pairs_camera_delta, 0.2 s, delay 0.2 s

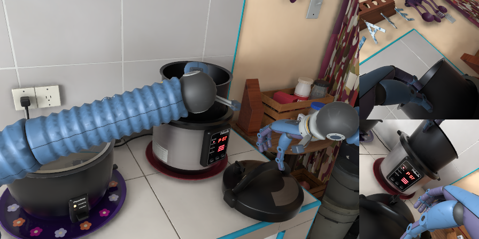R 272 109 837, -11 76 64, -48 -60 64, 63, tips 15 2 143, 23 80 142, 6 80 142, -10 81 137. L 49 -77 830, -5 34 94, -9 94 -34, 2, tips 16 -29 144, 24 -46 142, 7 -47 142, -10 -52 137. Camera 1565, 8 -88 -47

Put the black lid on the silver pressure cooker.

R: position x=+0 y=+0 z=+0 grip=+1 thumb thumb_x=+0 thumb_y=-1 thumb_z=+0 index index_x=+0 index_y=+0 index_z=+0 middle middle_x=+0 middle_y=+0 middle_z=+0 ring ring_x=+0 ring_y=+0 ring_z=+0 | L: position x=-5 y=+46 z=+27 rotation rx=-1.9 ry=-0.2 rz=+0.0 grip=-2 thumb thumb_x=+7 thumb_y=-47 thumb_z=-10 index index_x=-7 index_y=+21 index_z=-12 middle middle_x=-2 middle_y=+12 middle_z=-7 ring ring_x=+0 ring_y=+5 ring_z=-3
